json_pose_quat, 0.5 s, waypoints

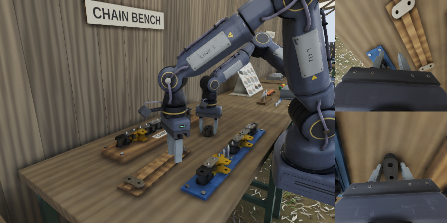R 469 39 18, 0 0 -100, 97 26 0, 52. L 373 439 96, 0 0 -100, 85 -53 0, 40. Base. Camera 33 902 397, 59 -76 -28, -79 -61 -2
{"right": {"position": [0.469, 0.039, 0.018], "rotation": [0.001, 0.608, 0.794, -0.001], "gripper": 0.052}, "left": {"position": [0.373, 0.439, 0.096], "rotation": [0.000, 0.876, 0.482, -0.002], "gripper": 0.040}, "base": [0.000, 0.000, 0.000]}

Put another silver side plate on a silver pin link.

{"right": {"position": [0.469, 0.039, 0.012], "gripper": 0.007}, "left": {"position": [0.453, 0.518, 0.084], "rotation": [0.000, 0.990, 0.143, 0.000]}}
